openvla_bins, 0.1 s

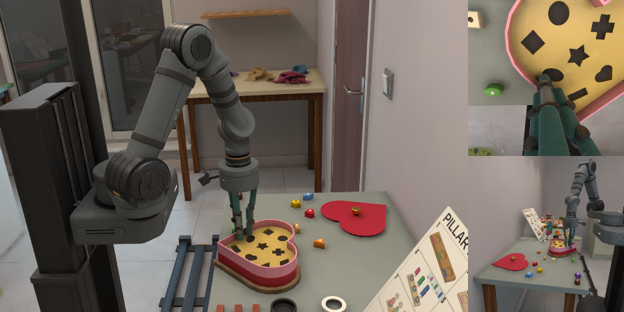R 22 199 1180, 6 92 38, 67 24 -70, 22. Base. Camera 696, -6 -92 -38

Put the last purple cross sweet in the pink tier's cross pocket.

127 116 127 128 128 128 44 128 128 128
